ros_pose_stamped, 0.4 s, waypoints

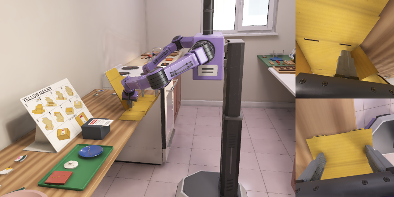R 479 -242 855, 0 0 -100, -100 1 0, 94. L 531 84 881, 12 -50 -86, 99 6 11, 0. Base. Camera 29 1652 1439, 23 -93 -30, -97 -23 -5
right_pose: {position: {x: 0.4791, y: -0.2423, z: 0.8548}, orientation: {x: 0.705, y: -0.709, z: -0.001, w: 0.000}}
right_gripper: {position: 0.0937}
left_pose: {position: {x: 0.5309, y: 0.0840, z: 0.8807}, orientation: {x: 0.673, y: 0.690, z: -0.141, w: 0.228}}
left_gripper: {position: 0.0000}
base: {forward: 0.0000, left: 0.0000, turn_left: 0.000}

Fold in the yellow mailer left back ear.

right_pose: {position: {x: 0.4794, y: -0.2422, z: 0.8467}, orientation: {x: 0.705, y: -0.709, z: -0.004, w: 0.005}}
right_gripper: {position: 0.0940}
left_pose: {position: {x: 0.4777, y: 0.1715, z: 0.8754}, orientation: {x: 0.671, y: 0.692, z: -0.128, w: 0.236}}
